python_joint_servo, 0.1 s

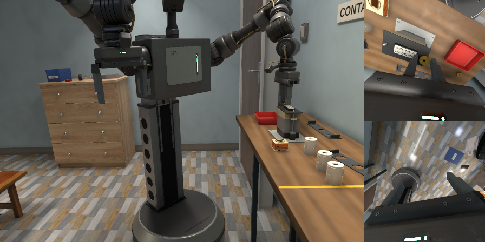R joints -23 136 20 106 -66 37 131, 448 -472 1064, 0 0 -100, 0 -100 0, 110. L joints 123 18 -128 100 -58 26 -135, 541 181 955, 0 0 -100, -82 57 0, 32. Torso joints 660. Base. Camera 1037 -747 1160, -76 60 -27, 63 78 -5
right.servo_j([-0.395, 2.370, 0.341, 1.848, -1.156, 0.640, 2.289])
right.gripper.move(0.110)
left.servo_j([2.147, 0.310, -2.239, 1.750, -1.011, 0.454, -2.360])
left.gripper.move(0.032)
torso.move(0.660)
base.move(0.000, 0.000, 0.000)

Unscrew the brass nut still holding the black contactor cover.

right.servo_j([-0.395, 2.371, 0.342, 1.848, -1.156, 0.640, 2.290])
left.servo_j([2.170, 0.295, -2.285, 1.753, -0.962, 0.471, -2.748])
